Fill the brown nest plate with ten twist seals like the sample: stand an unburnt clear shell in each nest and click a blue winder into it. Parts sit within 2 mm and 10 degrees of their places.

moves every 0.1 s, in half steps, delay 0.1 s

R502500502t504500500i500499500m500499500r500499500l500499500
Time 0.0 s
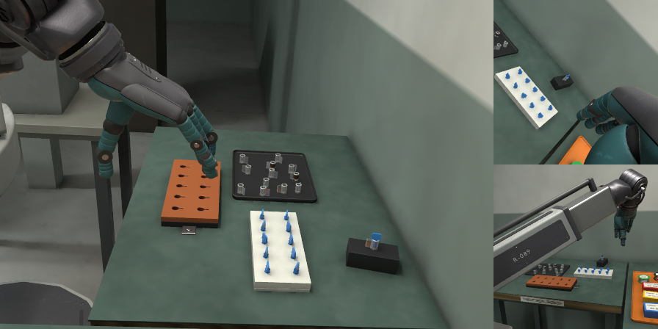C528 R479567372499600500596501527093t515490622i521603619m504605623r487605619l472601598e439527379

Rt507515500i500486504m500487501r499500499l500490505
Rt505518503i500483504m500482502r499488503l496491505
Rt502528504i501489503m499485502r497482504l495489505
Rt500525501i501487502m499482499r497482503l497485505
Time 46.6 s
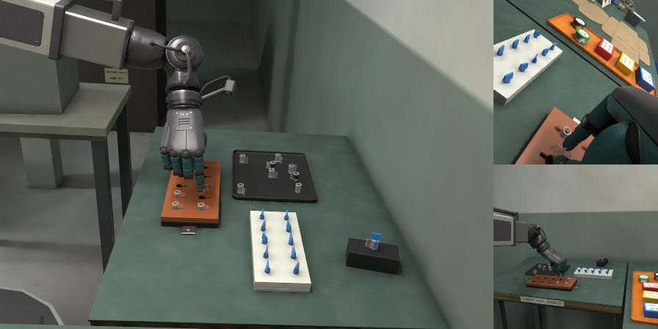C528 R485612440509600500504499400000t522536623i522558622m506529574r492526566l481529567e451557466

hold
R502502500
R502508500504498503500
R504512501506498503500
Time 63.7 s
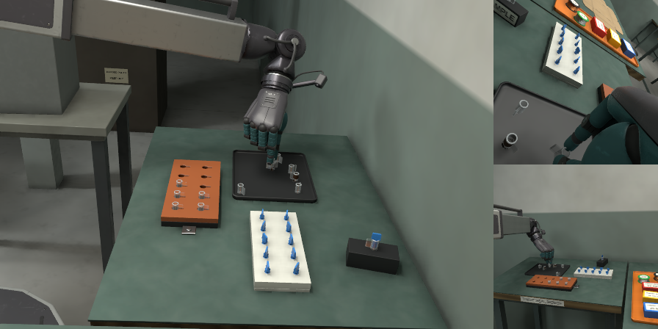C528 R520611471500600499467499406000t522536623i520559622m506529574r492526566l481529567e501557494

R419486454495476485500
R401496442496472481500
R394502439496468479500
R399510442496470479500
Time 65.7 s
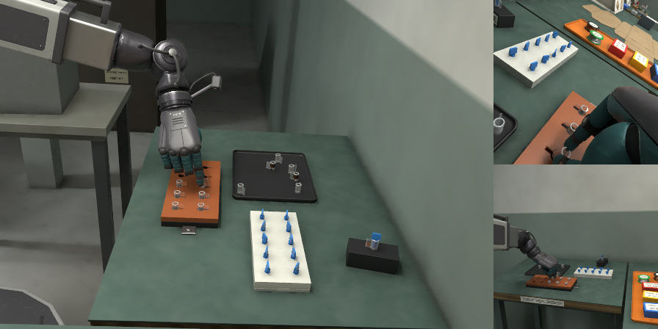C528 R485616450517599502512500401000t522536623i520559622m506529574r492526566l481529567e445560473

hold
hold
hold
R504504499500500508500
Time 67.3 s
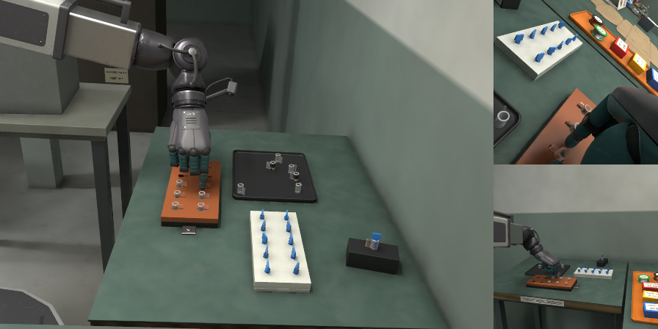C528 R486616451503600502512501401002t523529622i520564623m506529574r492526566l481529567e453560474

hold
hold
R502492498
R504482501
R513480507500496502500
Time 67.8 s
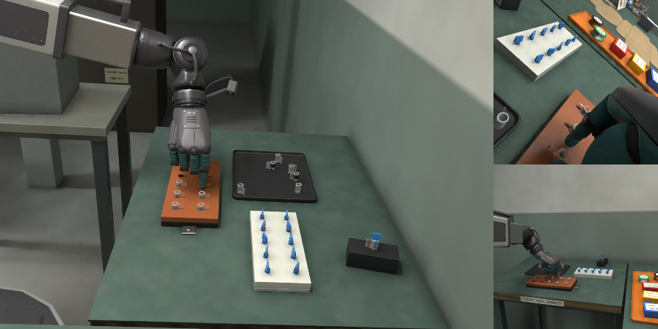C528 R486615450503600502512501401000t521531622i520564623m506529574r492526566l481529567e453559474

R528484514499490504500
R554488527498482508500
R577490542496474509500
R594494551496468511500
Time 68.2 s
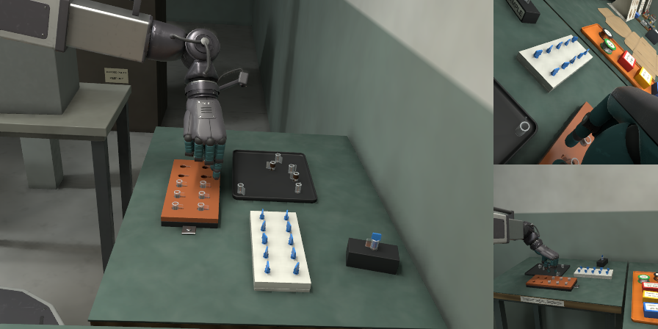C528 R494612455499600501522501402000t521531622i520564623m506529574r492526566l481529567e459556476

R601496554496466511500
R605500557494464511500
R603504557494464509500
R594510553494468509500
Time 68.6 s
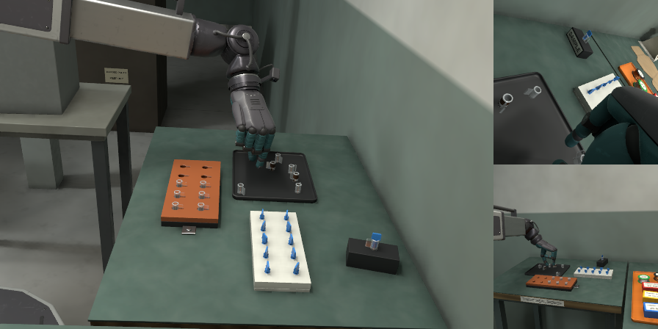C528 R515611466490599495545500411000t521531622i520564623m506529574r492526566l481529567e477556486

R581516544495472507500
R557516532497480504500
R535514519498488502500
R515508507
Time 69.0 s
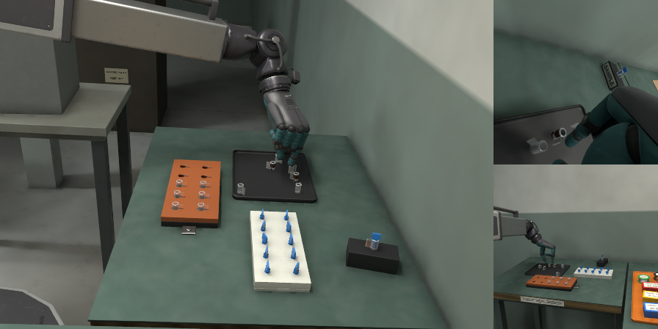C528 R530614474486598489560500420000t521531622i520564623m506529574r492526566l481529567e492559494

R506504501
hold
hold
R505510505
R510518510
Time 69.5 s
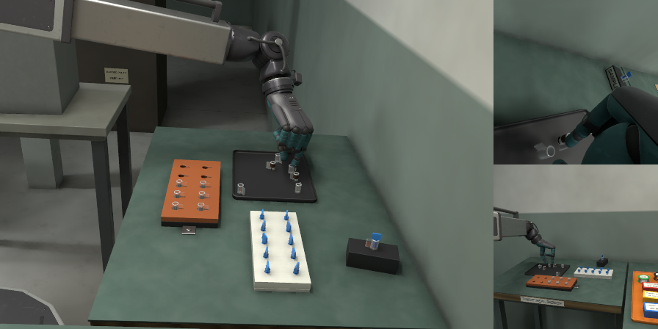C528 R531615475486598489561499421000t521531622i520564623m506529574r492526566l481529567e494560495

R511520508
R506516503
R502510500
hold
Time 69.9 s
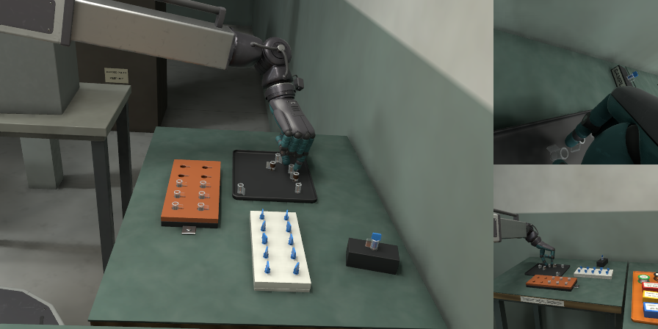C528 R533618477486598489561499421000t521531622i520564623m506529574r492526566l481529567e496563497

hold
hold
Rt500505500i501494499
hold
hold
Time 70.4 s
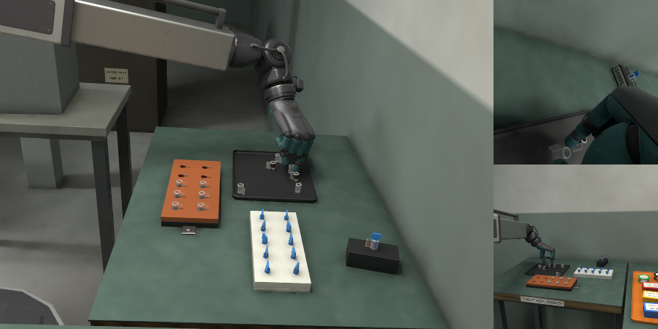C528 R533619477486598489561499421000t521533623i521561623m506529574r492526566l481529567e496564497

hold
Rt499504499i499497499
Rt499505499i499496499
Rt500507498i499495499
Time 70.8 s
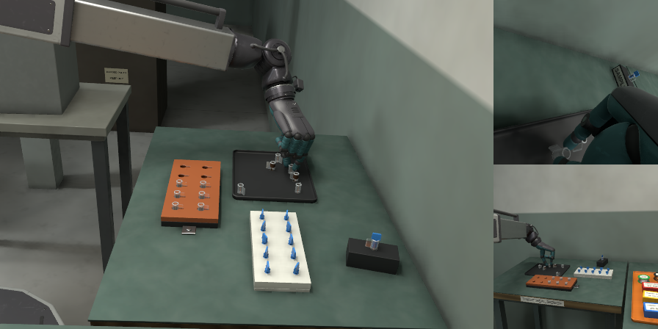C528 R533619477486598489561499421000t521535623i521559622m506529574r492526566l481529567e496564497

Rt502508497i499497499
Ri500495499
Ri500494499
hold
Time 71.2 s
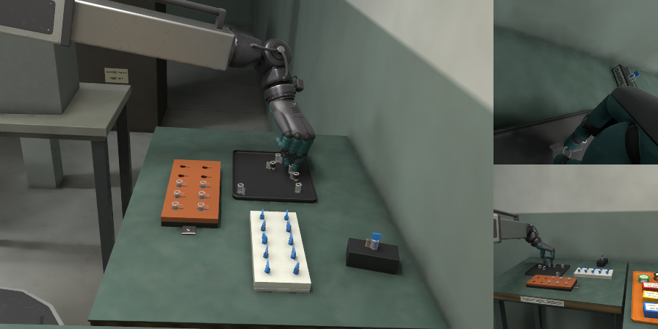C528 R533619477486598489561499421000t522537622i521559622m506529574r492526566l481529567e496564497

hold
R502492500
R502482500
R500470500
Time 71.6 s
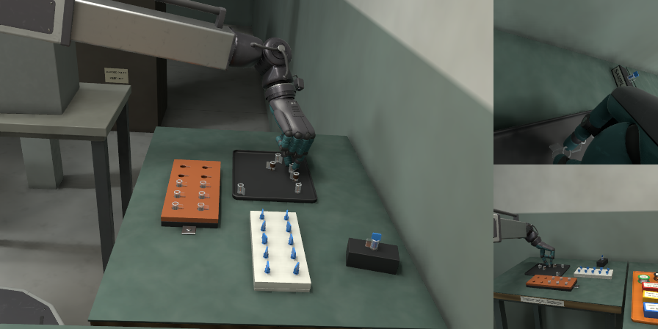C528 R533618477486598489561499421000t522537622i521559622m506529574r492526566l481529567e496563497

R496464497
R487464493502504498500
R473468491503508496500
R446478483503514494500
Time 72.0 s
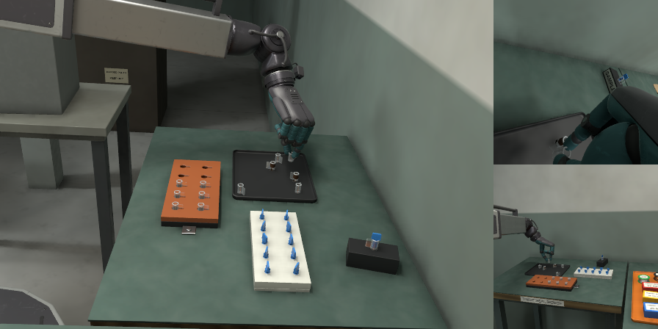C528 R531610476487599490559500420000t522537622i521559622m506529574r492526566l481529567e494557496

R421488476503520493500
R402492471506526491500
R394494469506528489500
R390498468504530489500
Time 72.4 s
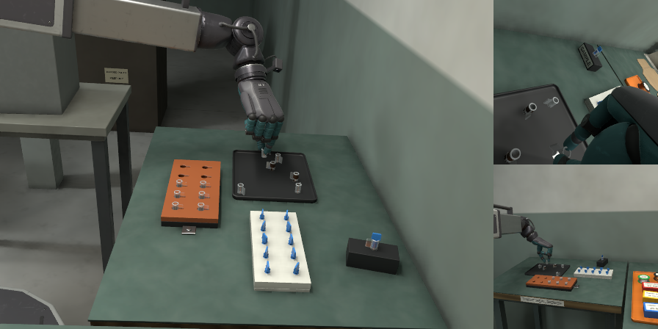C528 R514608471493600495546499411000t522537622i521559622m506529574r492526566l481529567e480554492

R390502468502530488500
R390504468502530488500
R392508469502528488500
R401514473502526490500
